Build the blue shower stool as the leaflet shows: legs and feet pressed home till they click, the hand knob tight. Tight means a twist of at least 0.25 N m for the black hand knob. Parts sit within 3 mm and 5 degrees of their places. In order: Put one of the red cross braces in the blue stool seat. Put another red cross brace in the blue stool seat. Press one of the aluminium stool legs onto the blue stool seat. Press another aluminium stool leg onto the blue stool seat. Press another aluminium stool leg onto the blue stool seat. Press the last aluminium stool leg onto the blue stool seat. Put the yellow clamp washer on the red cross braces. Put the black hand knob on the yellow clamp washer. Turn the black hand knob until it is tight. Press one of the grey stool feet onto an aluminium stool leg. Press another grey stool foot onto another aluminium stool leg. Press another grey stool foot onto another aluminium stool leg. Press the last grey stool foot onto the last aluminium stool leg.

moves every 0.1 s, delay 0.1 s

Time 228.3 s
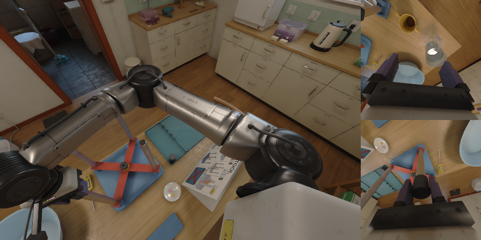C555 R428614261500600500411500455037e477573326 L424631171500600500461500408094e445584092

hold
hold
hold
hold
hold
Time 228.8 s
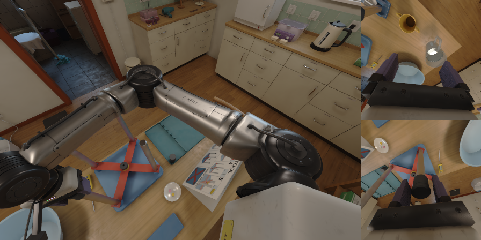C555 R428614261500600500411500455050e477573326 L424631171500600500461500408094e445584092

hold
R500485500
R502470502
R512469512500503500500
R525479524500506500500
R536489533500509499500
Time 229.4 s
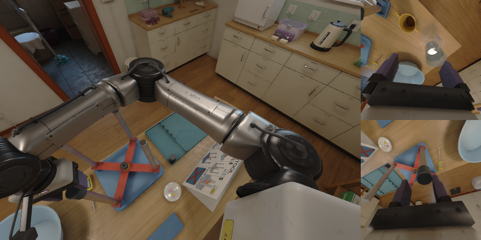C555 R432604264499600500409499458050e478569328 L424631171500600500461500408094e445584092

R540496536500510499500
R542500538500510500500e542500538
R543501539500510500500e546499536
R543501539500510499500e549500534
R542501539500511499500
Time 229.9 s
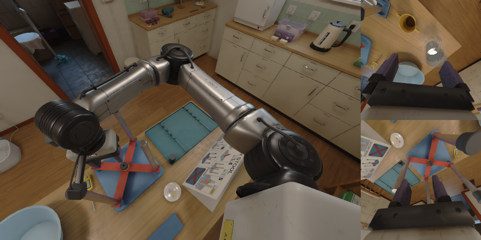C555 R453602283499600500403499474050e498568347 L424631171500600500461500408094e445584092

R542500538500511499500
R543501539500510499500
R543500539500510500500
R542501539500510500500
R541503538501510499500
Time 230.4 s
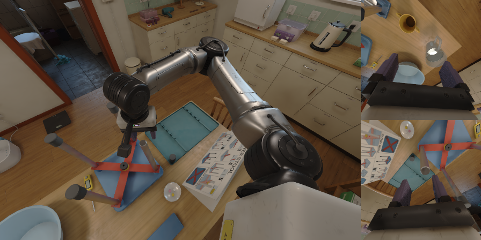C555 R475602303499600500400499493050e528570361 L424631171500600500461500408094e445584092

R539508535501510499500
R530520526500508499500
R519532517500505500500
R508538508
R502539503
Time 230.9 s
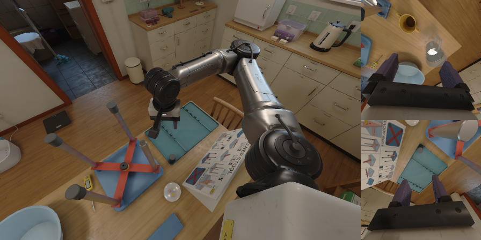C555 R491612317500600500400500506050e556573364 L424631171500600500461500408094e445584092

R500539500
R500539500
R500539500
R500539500e498508500
R500539500
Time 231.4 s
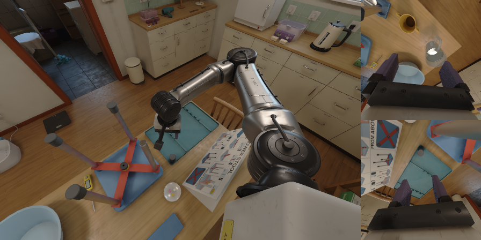C555 R491633317500600500400500506050e558580364 L424631171500600500461500408094e445584092

R500539500500500500500
R501539500
R500540500
R500539500
R500539500
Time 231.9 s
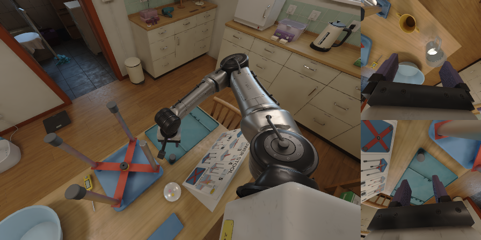C555 R491654317500600500400500506050e556585363 L424631171500600500461500408094e445584092

R500538500
R500539500
R500539500e490514497
R500539500e489513497
R500539500
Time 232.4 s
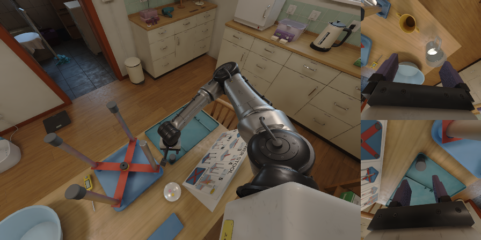C555 R491675317500600500400500506050e551594362 L424631171500600500461500408094e445584092

R501538500
R501533500
R500526500
R499515500
R500506500
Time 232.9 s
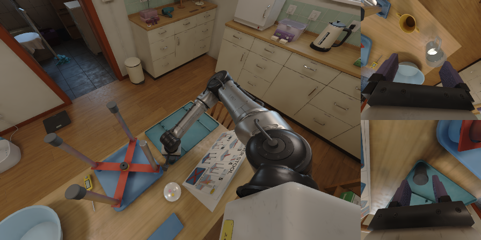C555 R491692317500600500400500506050e546603359 L424631171500600500461500408094e445584092

hold
hold
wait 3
R500507500
R500514499
R501516499
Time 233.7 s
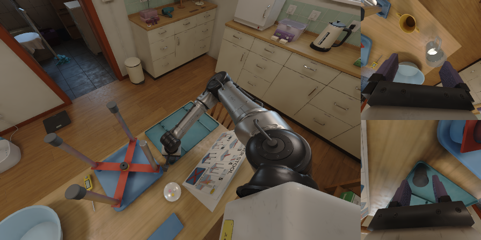C555 R491694317500600500400500506050e546604358 L424631171500600500461500408094e445584092

R501513499
R500511500
R499510500
R500506500
hold
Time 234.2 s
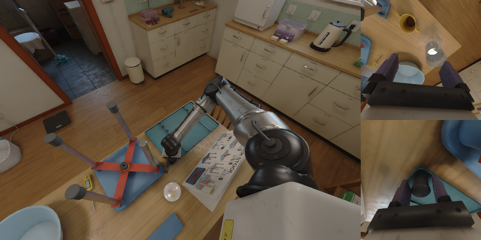C555 R491701317500600500400500506050e544607357 L424631171500600500461500408094e445584092

hold
R500500500500500500471
R500500500
hold
hold
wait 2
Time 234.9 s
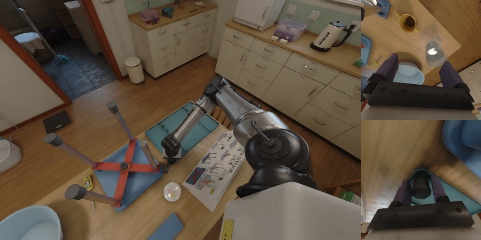C555 R491701317500600500400500506041e544607357 L424631171500600500461500408094e445584092

hold
hold
hold
hold
hold
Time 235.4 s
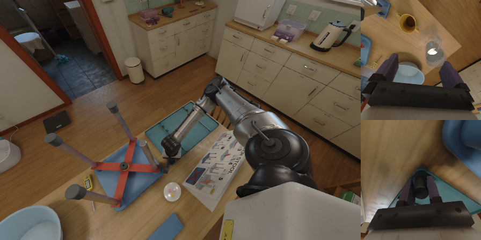C555 R491701317500600500400500506029e544607357 L424631171500600500461500408094e445584092

R500485500e501490504
R500469500
R500457501
R500453500
R500449500
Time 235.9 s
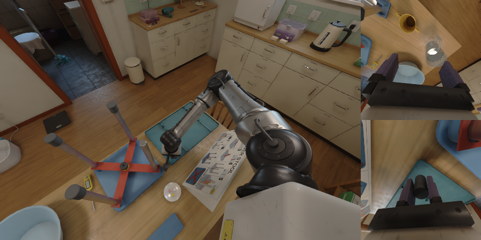C555 R491687317500600500400500506029e547601360 L424631171500600500461500408094e445584092

R499446500
R500445500e511476505
R500446500e509476504
R500446500
R500445500
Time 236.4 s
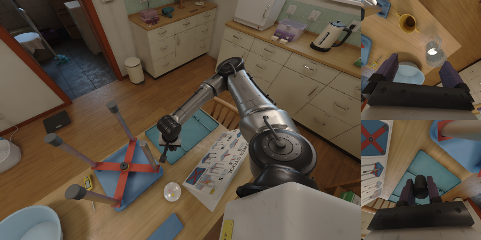C555 R491659317500600500400500506029e554589363 L424631171500600500461500408094e445584092

R499445500
R499446500
R499445500
R500446500
R500445500
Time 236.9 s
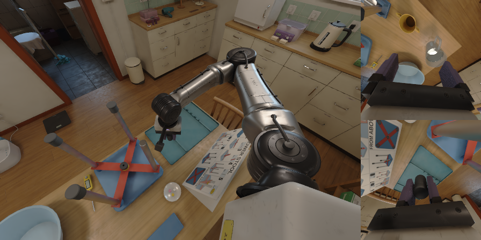C555 R491630317500600500400500506029e558580364 L424631171500600500461500408094e445584092

R499445500e497482501
R499445500e495481500 Le500498499
R497447499e490483500
R489452491e475485500
R479460481e459484499
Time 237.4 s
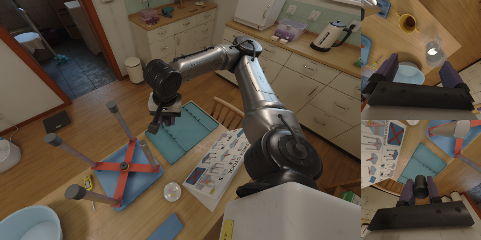C555 R490602317500600500400500506029e557571364 L424631171500600500461500408094e445583092

R470477474e448487496
R467491471e448491494
R471498474
R477500479
R482503484
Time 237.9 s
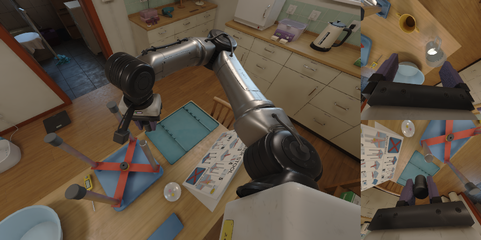C555 R475594303500600500400500506029e530565361 L424631171500600500461500408094e445583092

R485505487
R490508491
R495510496
R498508499
hold
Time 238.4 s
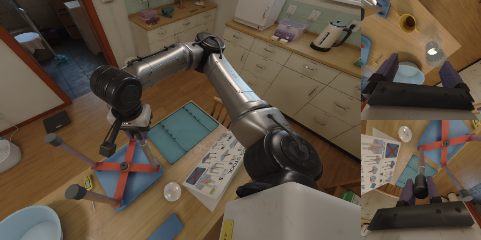C555 R470597299500600500400500506029e524566359 L424631171500600500461500408094e445583092

hold
hold
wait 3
R499509499
R499518497
R499521497
